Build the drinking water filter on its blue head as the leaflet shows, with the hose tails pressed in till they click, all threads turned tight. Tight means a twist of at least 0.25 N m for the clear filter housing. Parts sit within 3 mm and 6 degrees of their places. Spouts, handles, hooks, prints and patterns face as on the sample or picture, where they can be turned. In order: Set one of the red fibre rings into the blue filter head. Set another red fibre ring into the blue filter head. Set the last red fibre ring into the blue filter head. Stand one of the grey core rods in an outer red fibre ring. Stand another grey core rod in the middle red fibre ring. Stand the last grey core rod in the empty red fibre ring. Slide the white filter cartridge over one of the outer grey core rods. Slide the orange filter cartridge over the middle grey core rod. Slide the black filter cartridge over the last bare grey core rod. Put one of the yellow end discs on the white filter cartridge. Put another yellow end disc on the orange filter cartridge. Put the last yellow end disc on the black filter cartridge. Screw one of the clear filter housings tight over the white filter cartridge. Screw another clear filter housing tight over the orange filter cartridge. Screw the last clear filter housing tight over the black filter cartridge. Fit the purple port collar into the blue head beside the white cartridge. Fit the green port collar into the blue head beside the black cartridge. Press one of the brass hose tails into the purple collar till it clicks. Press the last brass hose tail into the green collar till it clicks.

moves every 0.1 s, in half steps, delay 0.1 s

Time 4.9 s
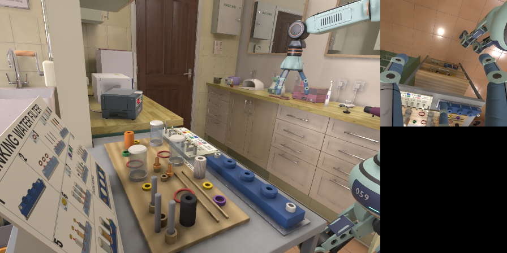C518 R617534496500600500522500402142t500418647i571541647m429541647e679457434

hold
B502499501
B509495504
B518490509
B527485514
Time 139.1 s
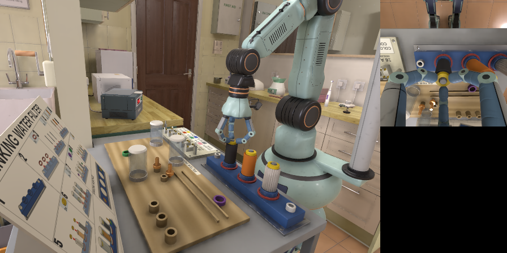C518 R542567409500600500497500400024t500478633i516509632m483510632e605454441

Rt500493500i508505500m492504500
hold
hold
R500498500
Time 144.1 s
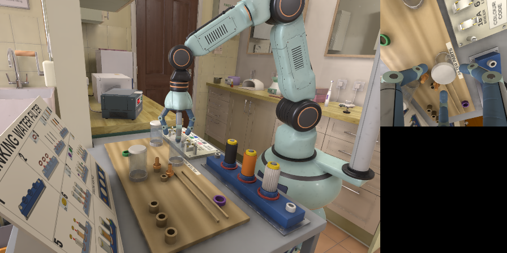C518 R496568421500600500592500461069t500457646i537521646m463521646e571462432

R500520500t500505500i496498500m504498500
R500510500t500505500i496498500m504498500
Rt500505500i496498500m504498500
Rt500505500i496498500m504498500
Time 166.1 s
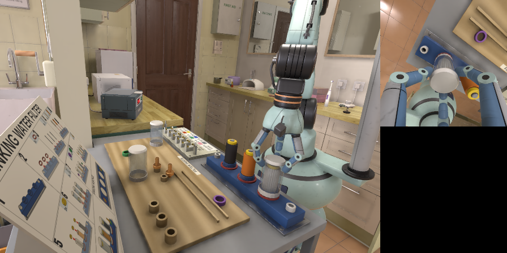C518 R563565371500600500455500589048t500469646i528517646m472515646e595455437

R498498498502582500500t500506499i492495498m508496498
R498498500500550502500t500499500i501500500m499500500
R498500500500524502500t500496500i502501500m498501500
Rt500495500i504502500m497502500
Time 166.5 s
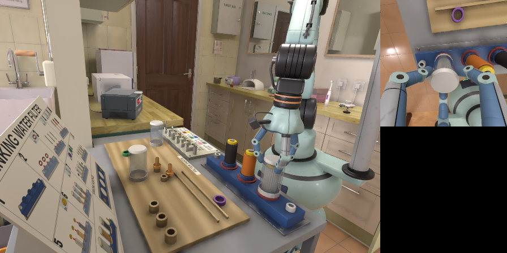C518 R562565371500600500515500599050t500468646i529518646m471516647e595455437

hold
R500500500t500498500i501501500m498501500
R500500500500492500500
R500500500500456498500t500499500i501500500m498501500
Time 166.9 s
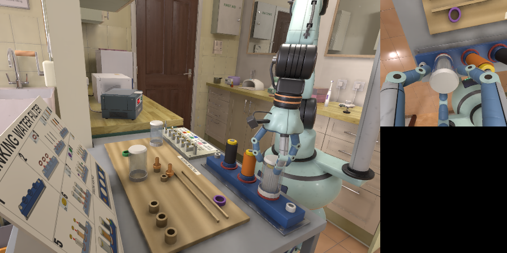C518 R562565371500600501519499598058t500463646i532520646m468518647e595455437

R500500500500418498500
R500500500498402500500t500499500i502500500
R500500500498400500500t500499500
R500500502500398500500
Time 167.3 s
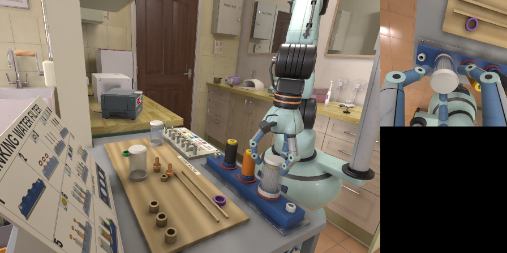C518 R562565371500600500468500595060t500462646i533520646m466519647e595455437

R500500500500398498500
R500500500500398498500
R500500500498398500500
R500500500498396500500m500501499
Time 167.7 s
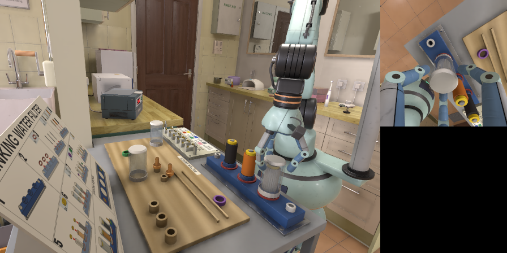C518 R562565371500600501411500546061t500462646i533520646m466519647e595455436

R500500500500398500500
R500500500500398498500m500501500
R500500500500396498500
R500500500500398500500
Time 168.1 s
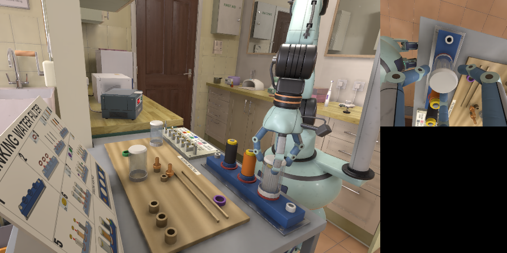C518 R562565371500600500405500470062t500462646i533520646m466519646e595455437

R500500500500400500500t500504500i496497500m504497500
R500500500498398498500
R500500500498400498500t500504500m504497500
R500500500500424500500t500504500i496498500m504498500
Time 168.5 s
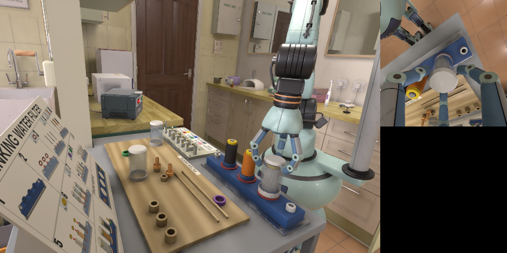C518 R562565371501600500452500412056t500464646i531518646m468518647e595455437

R500500500500454500500t500499500i496498500m504498500
R500500500500476500500i499500500m505498500
Rt500508498i491494497m511494497
R500500500t500519494i479487491m522488490
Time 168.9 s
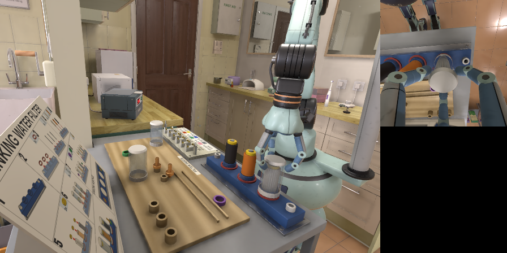C518 R562565371501600500491500400052t500464646i529518647m471516647e595455437

Rt500525491i471482485m530484484
R500500500500508500500
R500500500500542500500
R500500500500580500500
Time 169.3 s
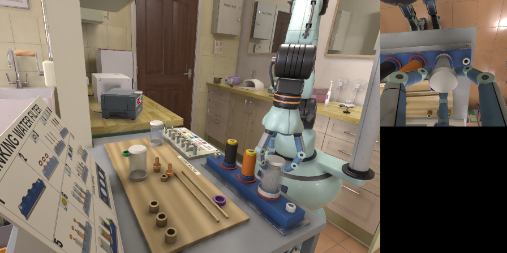C518 R562565371501600500489500401048t500467646i527517646m473515646e595455437

R502500500500596502500m528484485
R502500498502600502500
R502500498502600500500
R500500498500602500500
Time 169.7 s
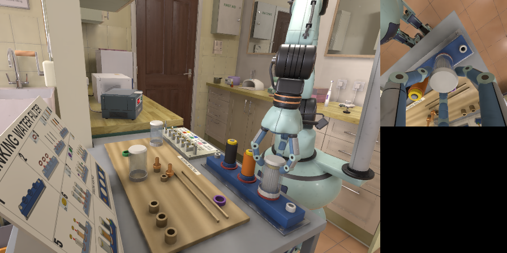C518 R562565371500600501430501428048t500467646i527517646m473515646e595455437

R500500498500600502500
R502500498500600502500
R500500498500602500500
R501500496500598500500
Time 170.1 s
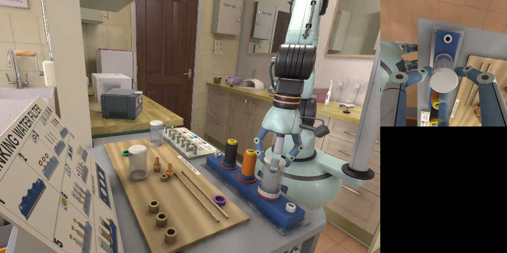C518 R562566371500600500400500496048t500468646i527517646m473515646e595455437

R501500496502580502500
R501500496502560502500
R501500496500552500500
R501500496500550500500
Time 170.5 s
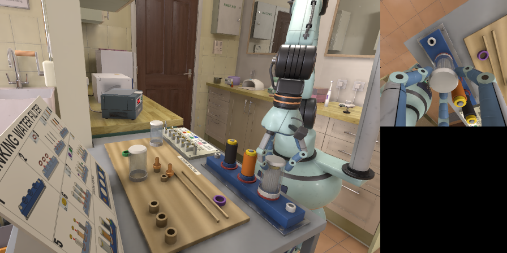C518 R562566372500600501416500554048t500468646i527517646m473515646e595455437

R499500496500552500500
R499500496500550500500i470485485
R497500495500538502500i468487485m524479485
R499500496500526500500i466490485m523476485
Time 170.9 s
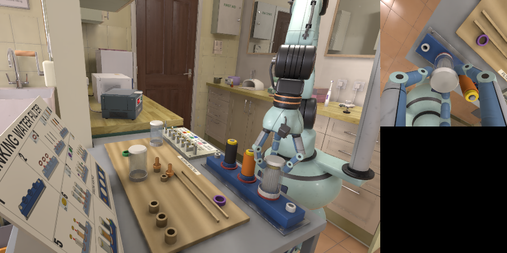C518 R563566372501600500441500581048t500468646i530513646m477520646e595455437

R499498496500520500500i466493485m522474485
R500500500500500500500i465494485m521472485
Ri464495485m520471485
hold
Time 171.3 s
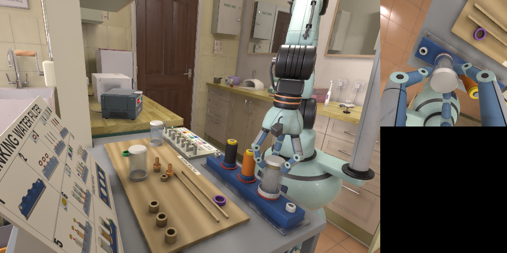C518 R563566371500600500449500586048t500469646i530512646m477521646e595455437

Ri465495485m520471485
hold
Rt500520492i467493486m522474485
Rt500509497i485498496m511490496
Rt500499500i501500500m500501500
Rt500497500i502501500m498501500
R500500500t500496500i503502500m496501500
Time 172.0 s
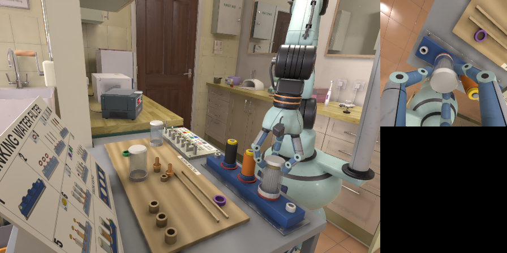C518 R563566371500600500447500585050t500468646i531513646m476522646e595455437

Rt500493500i503505500m491501500
Rt500495500i503506500m491499500
Ri502505500m494498500
Rt500499501
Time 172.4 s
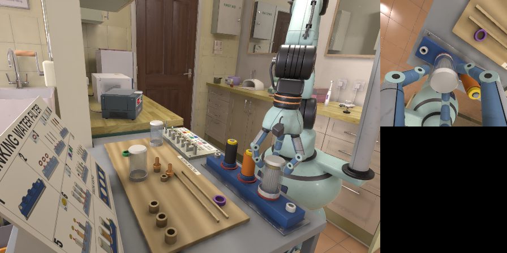C518 R563566371501600500448500586060t500462646i534516646m470523647e595455437

Rm499498500
hold
hold
R500478500i499500501
R498454500500494500500
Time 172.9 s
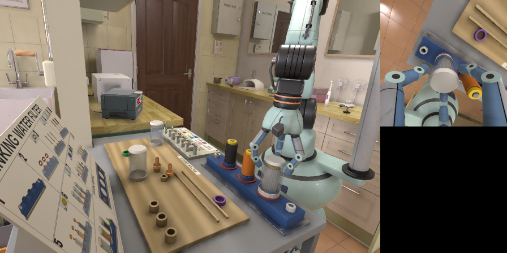C518 R563565371501600500448500586064t500460647i535520646m465520647e595455437

R490432503500472500500
R477426507500450500500t500497500i502502500m497501500
R448438511500436500500
R423458518500432500500
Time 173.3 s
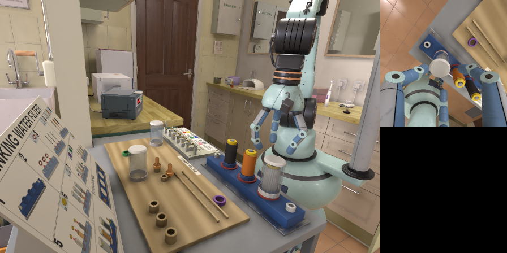C518 R559551372500600500428500569066t500459647i535520647m464520647e598454442

R406478520502434500500m499501500
R398492522502436500500i501500500
R396500522500436500500
R394502524500436500500
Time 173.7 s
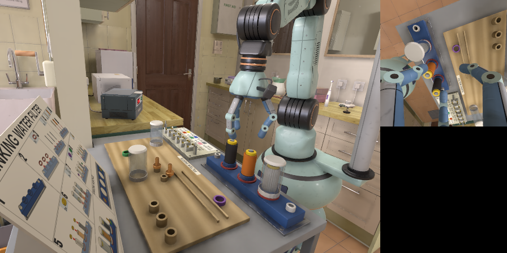C518 R538546377501600500404501527070t500457647i537521647m463521646e596455437

R394500524500436502500
R394500522500438502500
R396502522500444502500
R394506524500450502500
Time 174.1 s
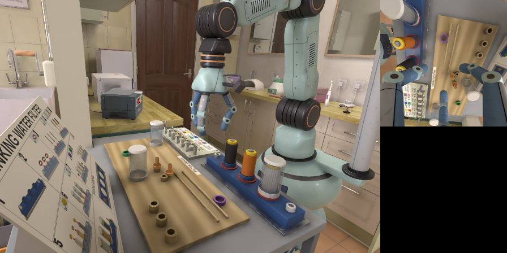C518 R515546382501600500402501480070t500457647i537521647m463521646e586458430

R396508522500450502500
R394510522500446502500
R398516522502440502500
R400522523500434502500
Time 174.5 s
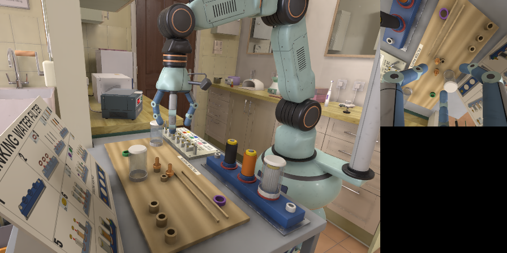C518 R492548388501600500417501444070t500457647i537521647m463521646e570464424

R408530520500428502500
R419538517500426502500
R440544512500426502500
R458548508500428502500
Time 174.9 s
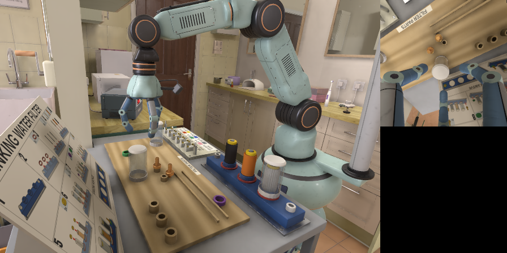C518 R473555392501600500458500409070t500457647i537521647m463521646e555474421

R477542505500440502500
R490534501500456502500
R498518500500476502500
R500506500
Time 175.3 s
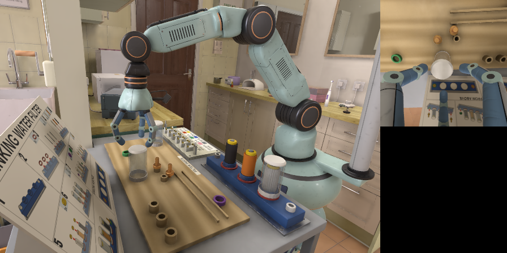C518 R468564393500600500497500400070t500457647i537521647m463521646e549479421

hold
hold
R500512502
R497524504
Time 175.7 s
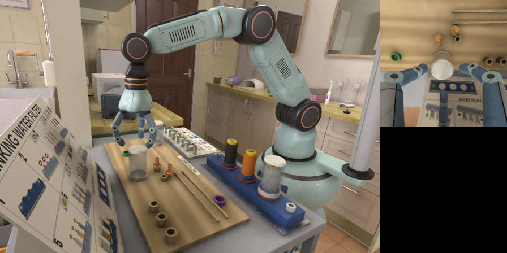C518 R468564393499600500498500400070t500457647i537521647m463521646e549479421

R497530504
R500532502t500505500i495498500m504498500
R500528500
R500520498t500505500i495497500m504498500
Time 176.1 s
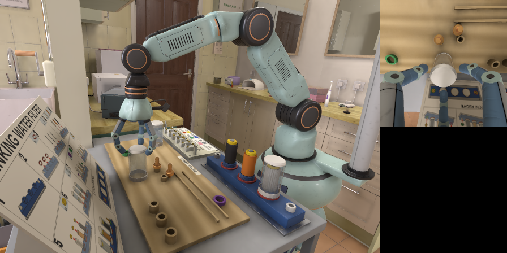C518 R468571394500600500498500400066t500459647i535521647m464521647e547481420

R500512498t500506500i495497500m504498500
Rt500506500i495497500m504497500
Rt500506500i495497500m504497500
Rt500499500i495497500m504497500
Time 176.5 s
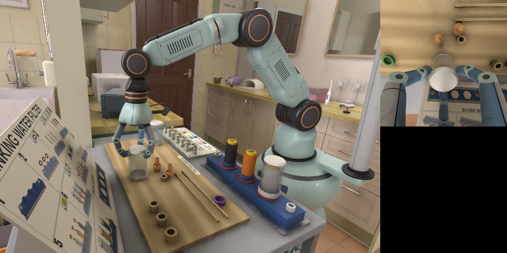C518 R468573393499600500498500400054t500466647i530518647m469518647e547481420

Ri500499499m504498500
Rt500503499i498498499m501500500
Rt500514496i487493495m511495496
Rt500522493i475486489m523488490
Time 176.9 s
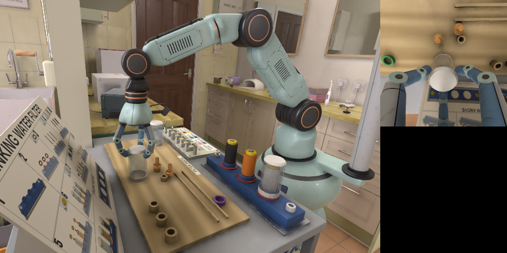C518 R468573393499600500498500400052t500465647i530517647m471516647e547481420

R500496500t500526490i468481483m530483484
R500478500500496500500t500524490
R502456500500488500500
R508430501500468500500
